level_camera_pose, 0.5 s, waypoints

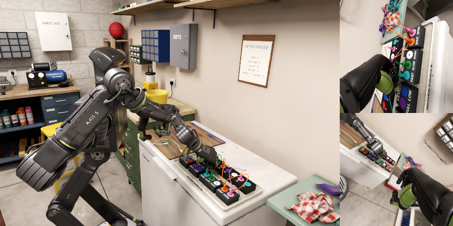R -44 311 608, 0 100 0, 87 0 50, 12, tips 18 28 106, 18 66 107, 6 44 74, -10 41 66, -22 39 59. L 184 606 891, 10 93 35, -97 0 25, 0, tips 17 -36 107, 19 -52 108, 7 -44 74, -10 -40 66, -21 -39 59. Base. Camera 686, 0 34 94, 100 0 0
R489578402500600500587500550012t500500500i500500500m500500500r500500500l500500500 L546651473510593535403500525000t500500500i500500500m500500500r500500500l500500500 B500500500

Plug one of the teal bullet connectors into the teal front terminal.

L546655473509593535403500525000t501494497i501504497m500500497r500500497l500500497
